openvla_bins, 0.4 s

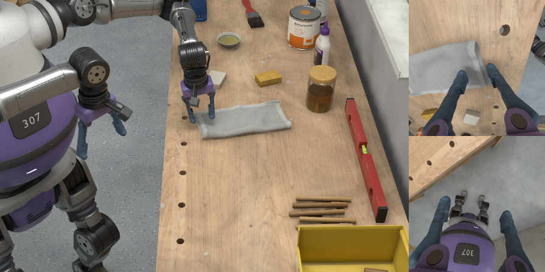R -240 13 1446, 2 76 65, -71 47 -53, 100. L -8 -62 1796, 12 74 66, -97 22 -7, 40. Camera 1167, -2 -76 -65

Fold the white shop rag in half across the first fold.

128 128 128 128 128 128 255 130 144 143 129 128 129 101
